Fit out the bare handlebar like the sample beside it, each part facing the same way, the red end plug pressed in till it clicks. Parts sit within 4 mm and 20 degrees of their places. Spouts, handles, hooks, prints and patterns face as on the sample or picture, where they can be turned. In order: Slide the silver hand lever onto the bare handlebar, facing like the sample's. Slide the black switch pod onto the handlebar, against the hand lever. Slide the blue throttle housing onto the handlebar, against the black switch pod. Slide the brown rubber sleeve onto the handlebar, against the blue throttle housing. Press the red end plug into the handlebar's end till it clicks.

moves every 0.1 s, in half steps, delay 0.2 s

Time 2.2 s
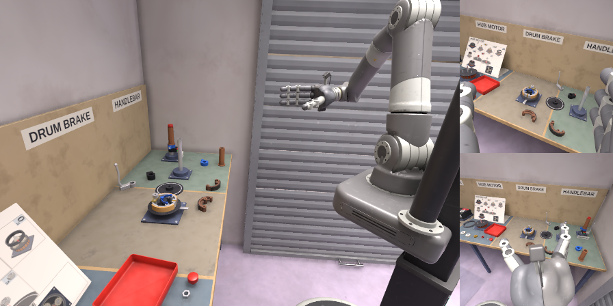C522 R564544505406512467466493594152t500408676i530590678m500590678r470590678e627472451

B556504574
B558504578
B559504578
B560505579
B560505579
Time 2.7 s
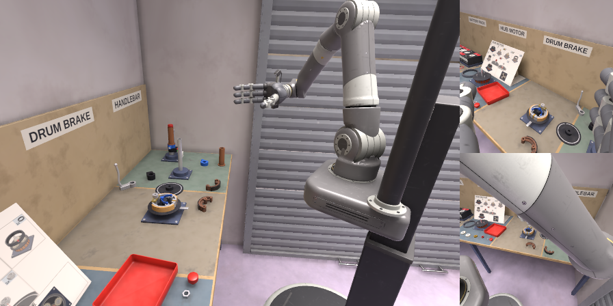C522 R515544500420512442441493580152t500408676i530590678m500590678r470590678e592472467

B558504574
B555504571
B552504569
B548503563
B544503555
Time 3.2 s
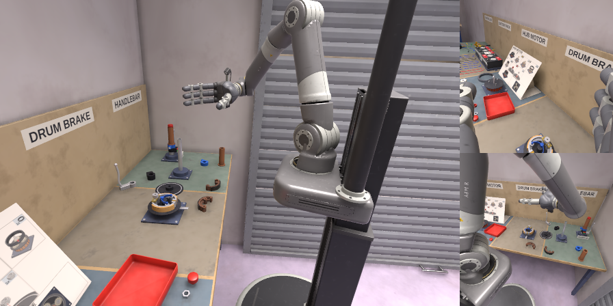C522 R470544482440512421420493560152t500408676i530590678m500590678r470590678e553472472

B538502549
B532502541
R502500502 B525502532
B518501523
B511501513
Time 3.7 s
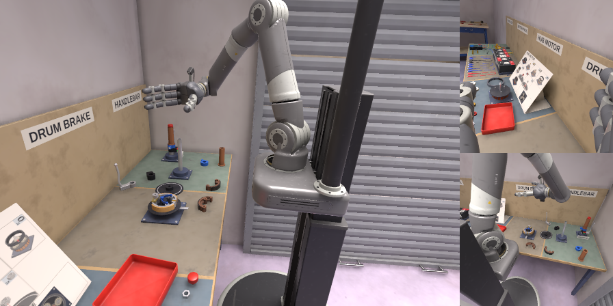C522 R445544464455513411410493544152t500408676i530590678m500590678r470590678e529472470

R505498503
hold
hold
hold
hold
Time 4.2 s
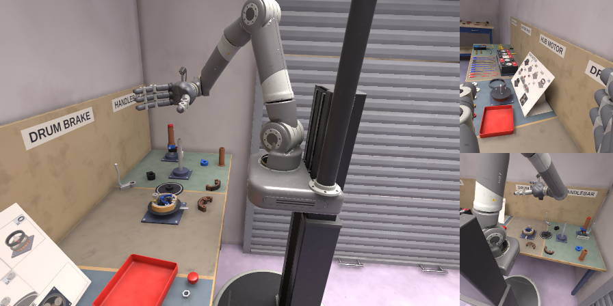C522 R443544462457512411410493542152t500408676i530590678m500590678r470590678e526472469

hold
hold
hold
B500500500
Ri500503499r500503499
Ri500513494r500513494
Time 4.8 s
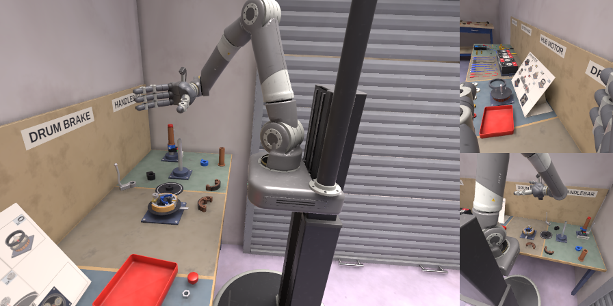C522 R443544462457512410410493542152t500408676i530590678m500590678r470590678e526472469

Ri500520490r500520490
Ri500527483r500527483
Ri500521485r500521485
Ri500513490r500513490
Ri500507494r500507494
hold
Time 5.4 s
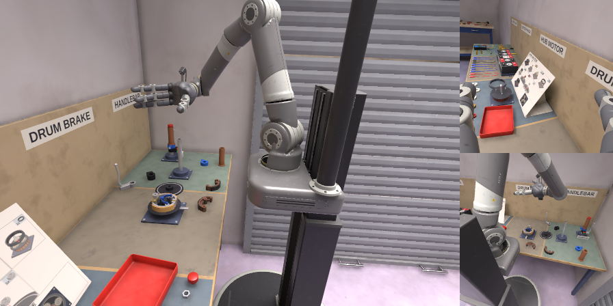C522 R443544462457512410410493542152t500407676i530620661m500590678r470620661e526472469

Rt500501500m500499500
R495508507502498500500t500509500m500491500
R489518518504494497500t500512500m500488500
R482526529509486495500t500511499m500489499
R478530532517478493500t500509499m500490499
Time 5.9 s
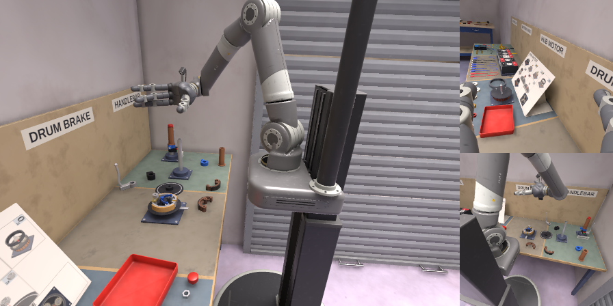C522 R442545463458514410409493541148t500413677i530625657m500584679r470625657e523474471

R477532532523468492500t500507500m500489500
R475532532529460492500t500507500m500488500
R471534535536454495500t500507500m500488500
R471534535538452498500t500507500m500488500
R471536535536452501500t500508500m500488500
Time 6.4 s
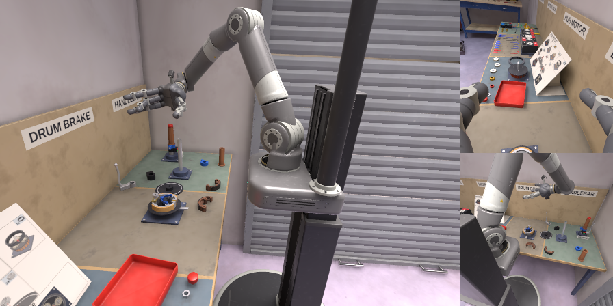C522 R436555473492538408400494506113t500427676i530625657m500564678r470625657e509482482

R473536534537452504500t500508499m500488500
R473536534538452508500t500509500m500488500
R474536530536450511500t500509500m500488500
R474538530537450515500t500510500m500488500
R475538532535450519500t500510500m500490500
